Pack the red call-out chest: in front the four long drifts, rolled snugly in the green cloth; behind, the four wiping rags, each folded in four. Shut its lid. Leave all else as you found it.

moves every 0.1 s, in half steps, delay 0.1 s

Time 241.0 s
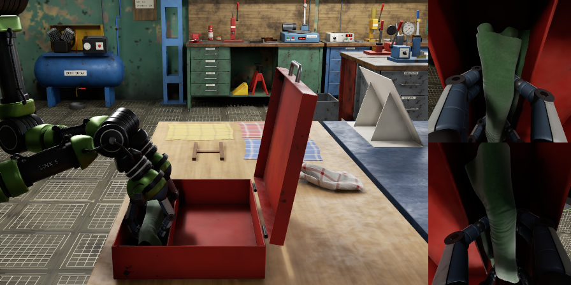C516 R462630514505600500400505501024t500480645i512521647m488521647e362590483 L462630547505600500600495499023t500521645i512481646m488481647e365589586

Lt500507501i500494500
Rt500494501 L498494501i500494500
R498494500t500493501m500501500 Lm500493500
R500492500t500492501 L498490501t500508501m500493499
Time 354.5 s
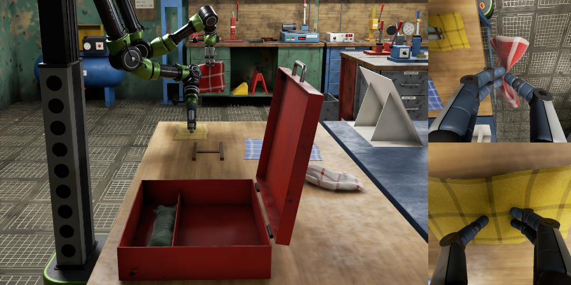C516 R472635785500600500497500600037t500472645i512526646m488526647e410555747 L492573856500600500513500599000t500516644i512501645m488501645e413556837

Ri500495500
Rt500505500i500496500m500495500
Rt500505500i500496500m500495500
Ri500496500m500495500
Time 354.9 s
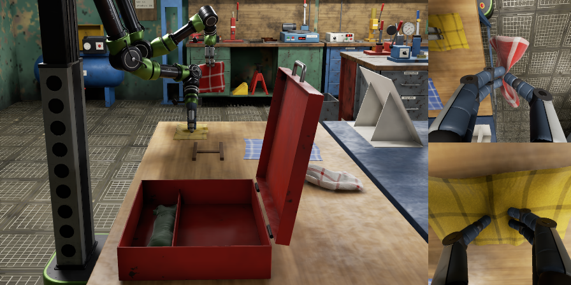C516 R472635785500600500497500600028t500477645i512521646m488522646e410555747 L492573856500600500513500599000t500516644i512501645m488501645e413556837

Rt500505500i500496500m500495500
Rt500499500i500496500m500495500
Rt500499500i500495500m500495500
Rm500495500
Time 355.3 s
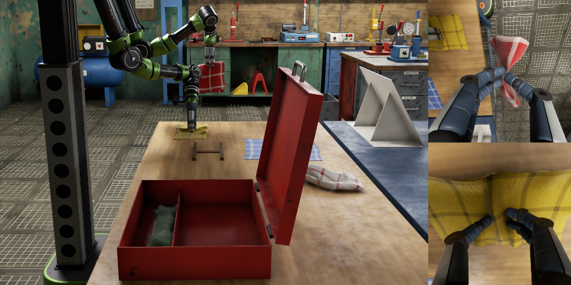C516 R472634785500600500497500600022t500478646i512518646m488518647e410555747 L492573856500600500513500599000t500516644i512501645m488501645e413556837

Ri500495500m500495500
Ri500495500m500495500
Ri500495500m500494500
Ri500495500m500494500
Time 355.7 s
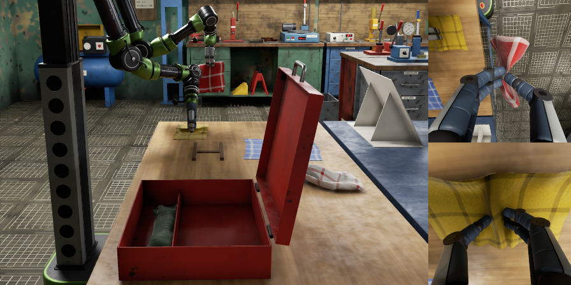C516 R472634785500600500497500600020t500477646i512514647m488514647e410555747 L492573856500600500513500599000t500516644i512501645m488501645e413556837

Ri500495500m500494500
Ri500495500m500494500
Ri500495500m500494500
Ri500495500m500494500
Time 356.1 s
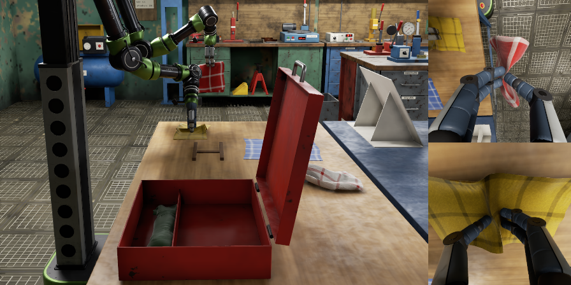C516 R472634785500600500497500600014t500477645i512509647m488508647e410555747 L492573856500600500513500599000t500516644i512501645m488501645e413556837

Ri500494500m500494500
Ri500494500m500495500
Ri500494500
Rt500505499i500497499m500497499
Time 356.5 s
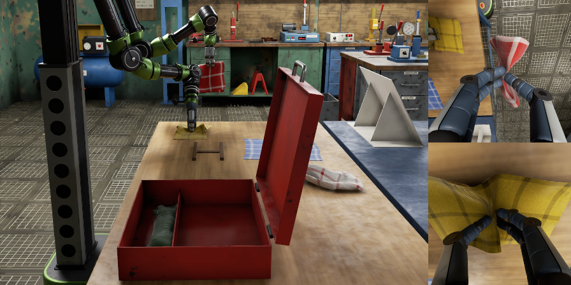C516 R472634785500600500497500600008t500477645i512503647m488502647e410555747 L492573856500600500513500599000t500516644i512501645m488501645e413556837

Rt500511496i500494496m500493496
Rt500517494i500490494m500489494
Ri500490495
Ri500492496
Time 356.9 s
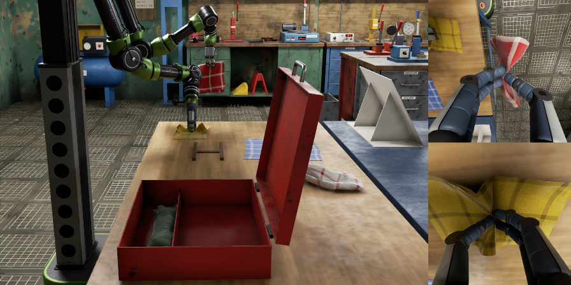C516 R472635785500600500497500600000t500483643i512499644m488498645e410555747 L492573856500600500513500599000t500516644i512501645m488501645e413556837

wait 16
R498494499
R498484499
R499470498
R499458498t500511496
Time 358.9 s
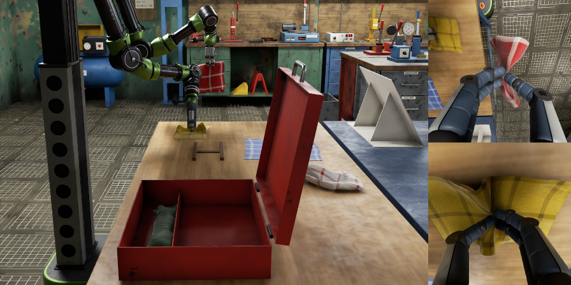C516 R472634785500600500497500600000t500484643i512498644m488498645e410555747 L492573856500600500513500599000t500516644i512501645m488501645e413556837

R497450497m500491495
R497448497500498500500
R499446498
R501446498500496500500
